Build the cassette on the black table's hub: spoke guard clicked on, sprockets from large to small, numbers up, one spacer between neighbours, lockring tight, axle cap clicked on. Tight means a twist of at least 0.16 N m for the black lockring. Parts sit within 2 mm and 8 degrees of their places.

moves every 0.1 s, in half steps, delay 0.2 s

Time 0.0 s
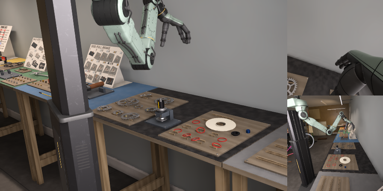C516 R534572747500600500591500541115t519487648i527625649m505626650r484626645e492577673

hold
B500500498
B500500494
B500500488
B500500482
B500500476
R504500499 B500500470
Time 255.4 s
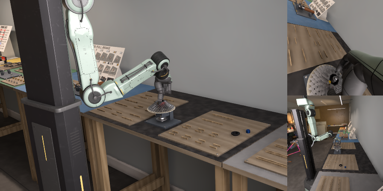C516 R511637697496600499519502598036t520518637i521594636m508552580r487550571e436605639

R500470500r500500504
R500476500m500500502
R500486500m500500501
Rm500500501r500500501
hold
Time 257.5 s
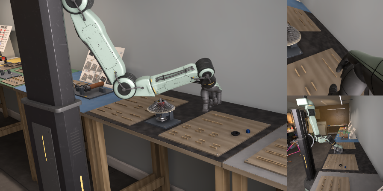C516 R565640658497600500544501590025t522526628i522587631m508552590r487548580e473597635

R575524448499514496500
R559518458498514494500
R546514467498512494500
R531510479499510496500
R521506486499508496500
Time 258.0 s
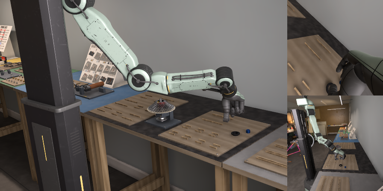C516 R588648642499600500556500583025t522526628i522587631m508552590r487548580e490587628

R509504495
hold
hold
R500500500500502500500
R500500500
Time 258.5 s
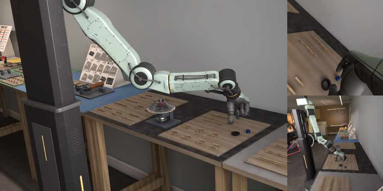C516 R591649639500600500560500580025t522526628i522587631m508552590r487548580e493585627

R500508500
R500524500
R501536502
R501538502
R498536501
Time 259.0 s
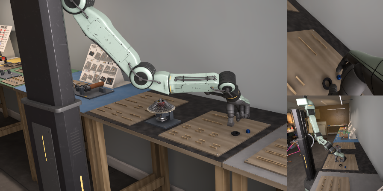C516 R591653639500600500561500580025t522526628i522587631m508552590r487548580e493585627

R498534501
R500528500
R500522500
R500516500
R500510500
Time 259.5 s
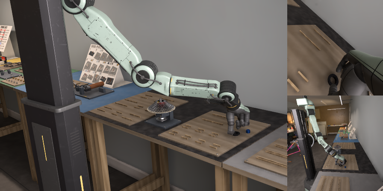C516 R591661639500600500561500580025t522526628i522587631m508552590r487548580e495583627

R500506500
hold
hold
hold
hold
Rt501503500i501496499
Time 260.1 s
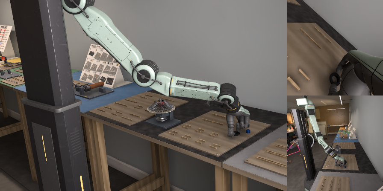C516 R591664639500600500561500580025t522526628i522587631m508552590r487548580e496583626

Rt501505500i501495500
Ri501495500
Rt500503500i500495500
Rt500498500i500499500
Rt500500499i500498499m500500498r500500498
Rt500502498i500497498m500499496r500500496
Rt500503499i501496499
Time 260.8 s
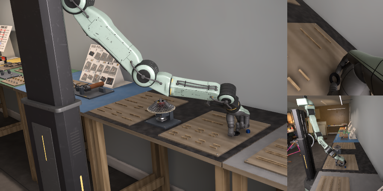C516 R591664639500600500561500580019t522529629i523581631m508552590r487548580e496583626

Rt500504500i501495499m500500496r500500496
Rt500504499m500500496r500500497
Rt500505499i501493498m500500496r500500497
R500502500t500506498i501492497m500500496r500500497
hold
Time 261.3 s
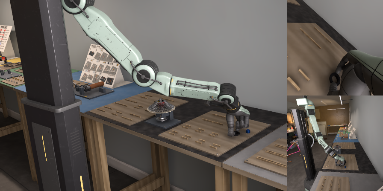C516 R591664639500600500561500580018t522530629i523581631m508552584r487548574e496583626

Rm500500496r500501497
hold
R500500500
R500496500m500501498r500501498
R500492500
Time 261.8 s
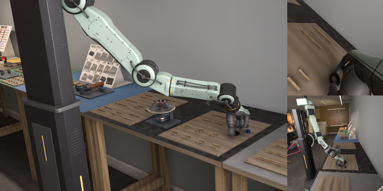C516 R591664639500600500561500580018t522530629i523581631m508552578r487549570e496583626

R500486500
R498482501m500502499r499502499
R500480500
R500480500
R500484500
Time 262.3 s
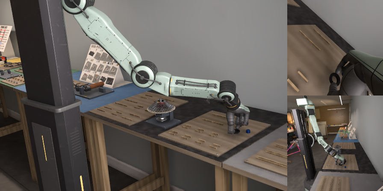C516 R591661639501600500561500580019t522530629i523581631m508554576r486551568e494584627

hold
hold
hold
R500498500
R491494505498498501500
R474488518498496501500
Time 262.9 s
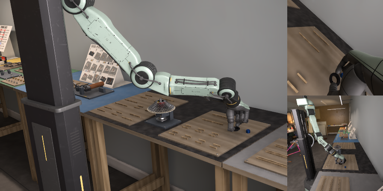C516 R591658639500600500561500580019t522530629i523581631m508554575r486552567e494584627

R454480533500490500500
R434472547500484500500
R423466557500480500500
R416464562501476502500
R414462564501474502500
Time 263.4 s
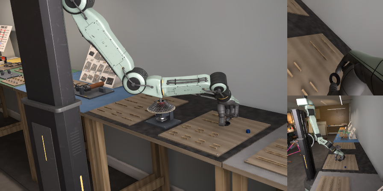C516 R580653647501600499553500585019t522530629i523581631m508554575r486552567e484591630

R413462565501472502500
R413462565499468504500
R412462563499466504500
R413462565501466502500
R413462565501466502500
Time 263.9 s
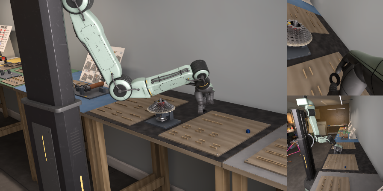C516 R556642665501600498529501596019t522530629i523581631m508554575r486552567e468599636

R412462563499466504500
R412466563499466504500
R418470561501466504500
R423478557501466504500
R429486552501468502500
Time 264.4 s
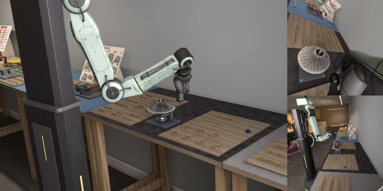C516 R532632682502600497498503600019t522530629i523581631m508554575r486552567e457602641

R436494548501470502500
R444498541499472504500
R453500536499474504500
R467508527501476502500
R483518512501480502500
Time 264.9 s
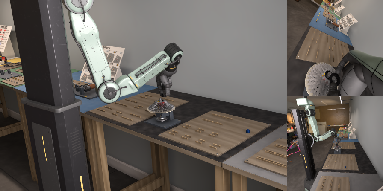C516 R514629694501600497470503595019t522530629i523581631m508554575r486552567e452603644

R495522504501486502500
R501518502
R500512500
hold
hold
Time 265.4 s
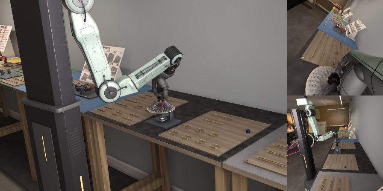C516 R511634697501600497457503590019t522530629i523581631m508554575r486552567e452603645

hold
R500504500502498499500
R500508500
R500508500
R500506500
R500504500
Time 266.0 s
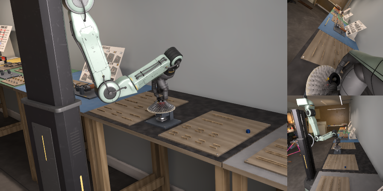C516 R511635697501600498457502590019t522530629i523581631m508554575r486552567e451603645

R500504500
hold
R499502498
hold
hold
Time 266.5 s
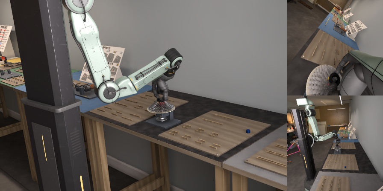C516 R511636697501600498457502590019t522530629i523581631m508554575r486552567e451603644

R499502498500532500500
R499502498500562500500i501493498
R499502498500570500500
R500502500500572500500
R500502500499572498500
R500502500499572498500
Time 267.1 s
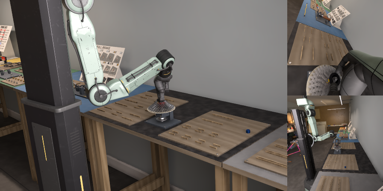C516 R511636697499600498498502600019t521530629i523581631m508554575r486552567e442605641

R500502500501570497500
R500502500501568497500
R500502500500566500500
R500502500500562500500
R500502500499560498500
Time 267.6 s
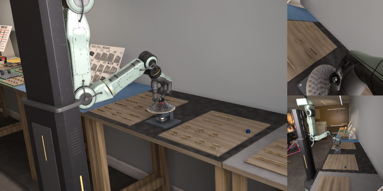C516 R511636697499600498560502580019t522530629i523581631m508554575r486552567e426605634

R500502500499560498500
R500502500500560500500
R501502502500560500500
R501502502500562500500
R501502502500566500500
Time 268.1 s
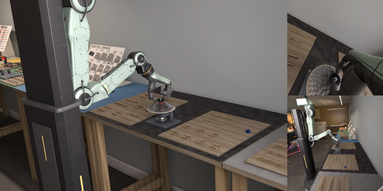C516 R511636697498600499594502534019t522530629i523581631m508554575r486552567e423604629

R501502502498568501500
R501502502498570501500
R501502502498572501500
R501502502499570503500
R503502501499568503500
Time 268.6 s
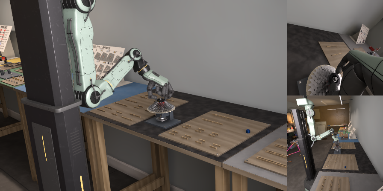C516 R510636697499600501595502470019t521530629i523581631m508554575r486552567e431605635

R501502502498546501500
R501502502498518501500
hold
R502500499501500502500t503506497
hold
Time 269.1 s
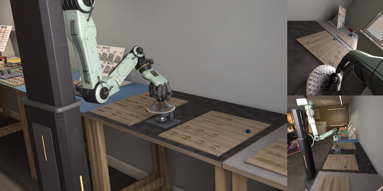C516 R510636697499600501575501434019t521530629i523581631m508554575r486552567e438605646

R503502501t502505497i501494498
Rt500502499i500498499
Rt499500500i500501500
Rt499499500
Ri500501500
Rt500498500i500502500
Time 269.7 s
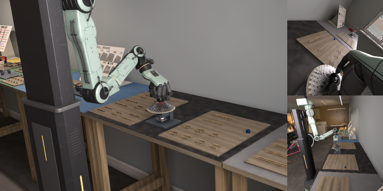C516 R511636697499600501575502434019t521530629i523582631m508554575r486552567e439605646

R498500501500498500500
R497500499500468500500i500502500m500499503r500499502
R497500499499428498500t501501500i500501500m500499507r501497507
R499498496499414496500m500500507r501497508
R499498496501420497500m500500507r500498508
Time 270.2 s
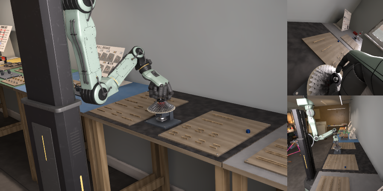C516 R511637697498600501586502448022t521528629i523584631m508554577r486551569e437605644

R499500498501426497500m500499506
R501500502501432497500i500499499m500499505r500500503
R501500502502438499500m500499503
R500500500502442499500m500500502r500500501
R501498497502442499500r500500501
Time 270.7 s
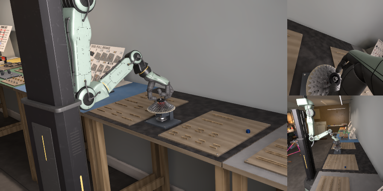C516 R511636697500600499599501512021t522529629i523584631m508553587r486548578e425604629

R502498499502444499500
R500500500502444499500
R501500502502444499500
R502500499502444499500
R502500499500440500500
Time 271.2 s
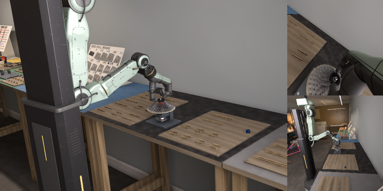C516 R510636697500600500575500567020t522529629i523584630m508553589r486549580e421604630

R500500500500436500500
R500500500501432502500
R502500499499426503500
R503500501498420501500
R501500502498412501500
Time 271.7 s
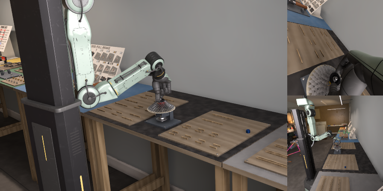C516 R511636697501600500523499597020t522529629i523584630m508553589r486549580e430605637

R500500500499406503500
R502498499499428503500
R500498500499468503500
R498500501
hold
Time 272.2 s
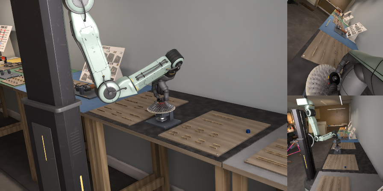C516 R511636697501600501452500588020t522529629i523584630m508553589r486549580e451603644

hold
Rt500504499i500497500
Rt500505499i500496500
Rt500504500i500496501
Rt500500499i500498499
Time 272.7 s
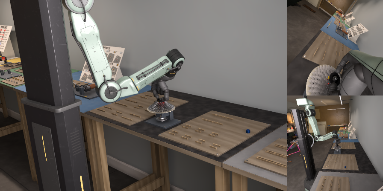C516 R511636697500600500451500587018t522531629i523582630m508553589r486549580e453603645

Rt501504498i501495498m500500497r500500497
Rt501507497i501492496m500500496r500500496
R499500498500526500500t501508497m500500496
R499500498500568500500t501509497i502491496m500500496r500500497
R499500498500590500500m500500496r500500497
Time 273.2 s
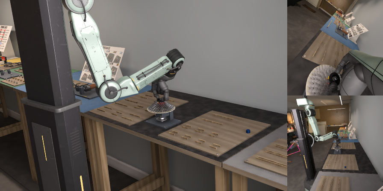C516 R511636697500600500454500589018t522531629i523582630m508553586r486549576e453603645

R499500498500588500500m500500496r500500497
R497500499500584500500m500500496r500501497
R497500499501576497500
R497500499501570497500m500500497r500501497
R498500501499566498500
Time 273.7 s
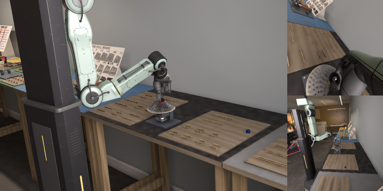C516 R511636697499600500530501595018t522531629i523582630m508553580r486549572e433605638

R498500501500562500500m500501497r500501497
R498500501502558499500
R498500501501556497500
R498500501499558498500
R499500503500558500500
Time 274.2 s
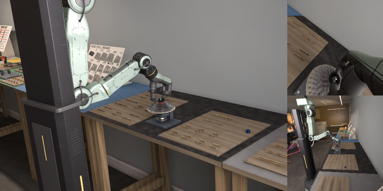C516 R511636697499600500578500562018t522531629i523582630m508554576r486551568e421604631

R499500503500558500500
R501500502499558498500
R501500502499560498500
R499500503500566500500
R501500502498568501500
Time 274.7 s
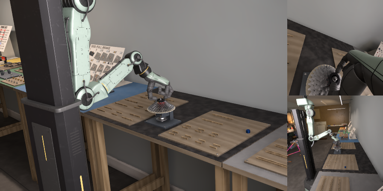C516 R511636697500600500599500512018t522531629i523582630m508554576r486551568e424604629

R501500502498574501500
R501500502500584500500
R501500502500578500500
R503500501498546501500
hold
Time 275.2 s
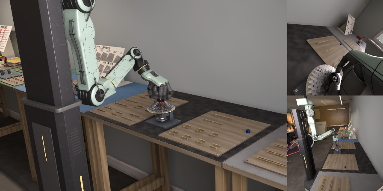C516 R510636697501600501587500451018t522531629i523582630m508554576r486551568e435605640

hold
R500500500500500500500
hold
hold
hold
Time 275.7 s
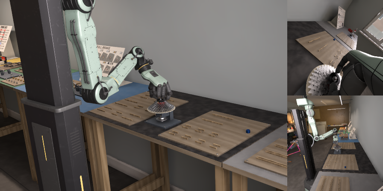C516 R510636697501600501575500434018t522531629i523582630m508554576r486551568e438605645

hold
Rt500505499i500495499
Rt499500500i500499500
Rt500499500i500501500
hold
Rt500498500i500502500
Rm500499506r500499505
R500500500498480501500m500498509r500499506
R502500499499444503500m500498509r500499507
R502500499501422502500m500500507r500499506
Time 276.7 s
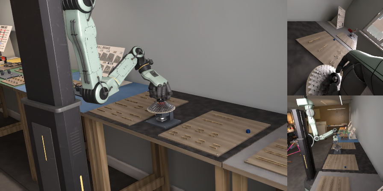C516 R510636697501600500577500436021t522528629i523584631m508553579r486550571e438605645

R499500498502420499500m500501505r500499505
R499498498501426497500
R500498500501430497500r500500502
R501500502502434499500
R500500500504440499500
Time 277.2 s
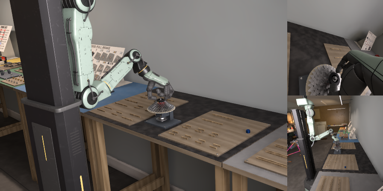C516 R510636697499600499600501499021t522528629i523584631m508552589r487548579e428605632

R502498499504442499500
R502500499502442499500
R500500500502444499500
R500500500502444499500
R502500499500444500500
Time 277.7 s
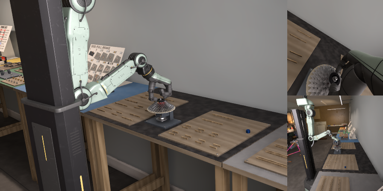C516 R511636697500600500584500554021t522528629i523584631m508553589r487549580e421604629

R502500499500442500500
R500500500501438502500
R501500502501436502500
R503500501500430500500
R502500499500422500500
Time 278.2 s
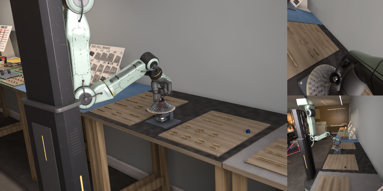C516 R511636697500600500542500591021t522528629i523584631m508553589r487549580e426605635

R500500500499416503500
R500500500499410503500
R500498500499414503500
R501498502499448503500
R501498502499482503500
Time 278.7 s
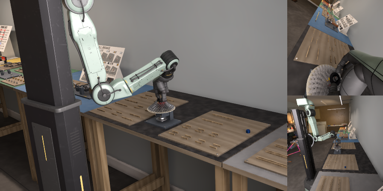C516 R511637697501600501466500594021t522528629i523584631m508553589r487549580e445604642

R497500499
hold
hold
Rt501501500i500499500
Rt501504500i500496500
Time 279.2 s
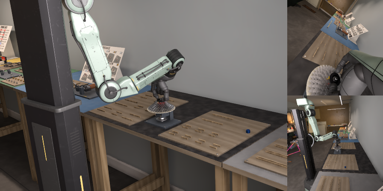C516 R511636697500600501451499587021t522528629i523584631m508553589r487549580e453603645

Rt500505500i500495500
Rt500504500i500495500
Rt500501499i500498499
Rt501504498i501494497m500500498r500500497
Rt501507497i502491496m500500496r500500496
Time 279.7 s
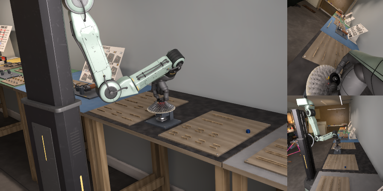C516 R511636697500600500452500587017t522531630i523581632m508553589r487549580e453603645

R500500500500526500500t501508497
R499500498500568500500t501510497i502490496m500500496r500500497
R499500498499590498500m500500496r500500497
R499500498499588498500m500500496r500500497
R499502498500584500500m500500496r500501497
